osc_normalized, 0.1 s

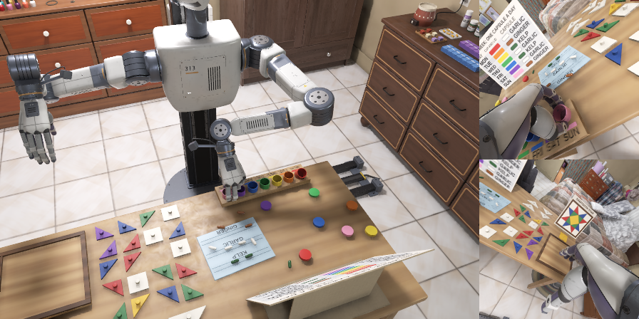R 354 -493 278, 0 0 -100, 100 0 0, 96, tips 15 -12 123, 21 106 124, 4 106 125, -13 107 122, -28 104 102. L 463 0 37, 0 0 -100, -100 -8 0, 28, tips 15 -26 124, 24 -69 125, 6 -67 125, -10 -42 56, -22 -41 51. Base. Camera 1266 -196 1025, -68 20 -71, 27 96 1

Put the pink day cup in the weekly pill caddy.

[0.000, 0.000, 0.000, 0.000, 0.000, 0.000, -1.00, 0.000, 0.000, 0.000, 0.000, 0.000, 0.000, 0.000, 0.000, 0.000, 0.000, 0.000, 0.000, 0.000, 0.000, 0.000, 0.000, 0.000, -0.006, 0.000, 0.000, 0.000, 0.70, -0.006, 0.057, 0.013, 0.006, -0.037, 0.006, 0.000, -0.025, 0.007, 0.000, 0.011, 0.000, 0.000, 0.000, 0.000, 0.000, 0.000, 0.000]
